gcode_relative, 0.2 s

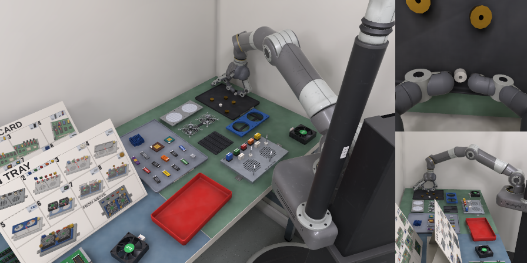R 807 37 15, 8 3 -100, 81 58 8, 15, tips 0 -20 158, 30 124 157, 0 18 160, -30 124 157. Base. Camera -482 576 885, 75 -19 -63, -27 -96 -3

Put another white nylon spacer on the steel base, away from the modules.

G91 G1 X-0.1 Y0.0 Z-2.8 A0.0 B0.0 C0.0 S6.7
M100 (thumb) 0.0 1.2 0.0
M100 (middle) 0.0 -2.2 0.0
